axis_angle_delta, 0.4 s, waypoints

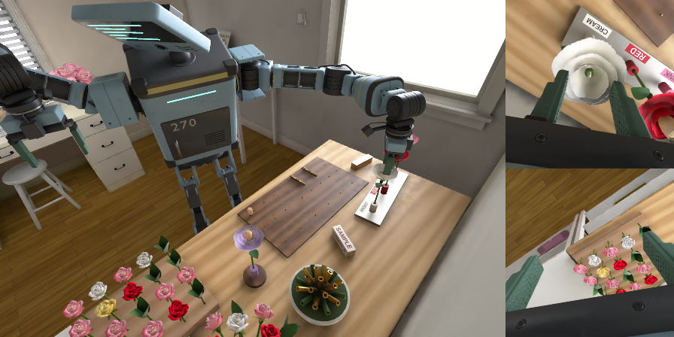R 320 -383 432, 0 0 -100, 0 100 0, 110. L 554 510 227, 0 0 -100, -73 68 0, 46. Base. Camera 1011 -84 780, -74 23 -63, 37 93 -9

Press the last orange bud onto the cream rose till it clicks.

right position: 0.0 0.0 0.0
left position: -0.3 -0.8 1.9; rotation: 0.00 0.00 -1.00 1.5
base: 0.0 0.0 0.0
